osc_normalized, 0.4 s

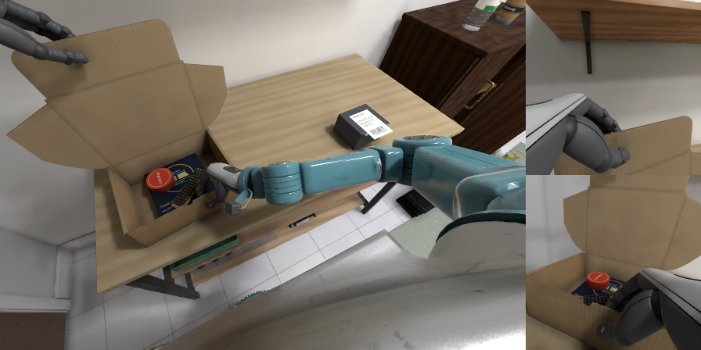R 410 -6 84, 4 58 -81, 98 12 14, 20, tips 15 29 125, 22 64 126, 4 64 126. L 600 97 364, 30 -67 -68, -94 -12 -31, 16, tips 16 -30 124, 21 -61 125, 4 -61 125. Base. Camera 139 -30 533, 50 -24 -83, -42 -91 0

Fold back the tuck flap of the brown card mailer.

[-0.002, 0.001, -0.001, 0.000, 0.000, 0.000, 0.92, 0.001, 0.028, -0.003, 0.000, -0.036, -0.003, 0.000, -0.039, -0.001, 0.000, 0.000, 0.000, 0.000, 0.000, 0.000, 0.94, -0.002, -0.027, 0.000, 0.000, 0.036, 0.001, 0.000, 0.037, 0.001, 0.000, 0.000, 0.000]
